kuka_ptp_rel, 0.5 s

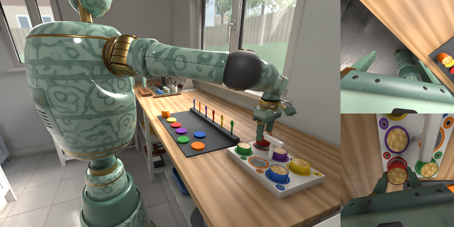R joints 68 78 -77 80 113 -88 -44, 419 -560 77, 1 0 -100, -95 30 -1, 49. L joints 77 52 -66 104 126 -126 93, 469 279 188, 0 0 -100, 0 -100 0, 110. Torso joints 371. Base. Camera -270 -686 419, 69 63 -36, 66 -75 -4

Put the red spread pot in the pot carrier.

R: PTP_REL {A1 -2.65, A2 -1.59, A3 -0.58, A4 -2.20, A5 -1.73, A6 4.22, A7 -2.24}
R: GRIP(46.5)
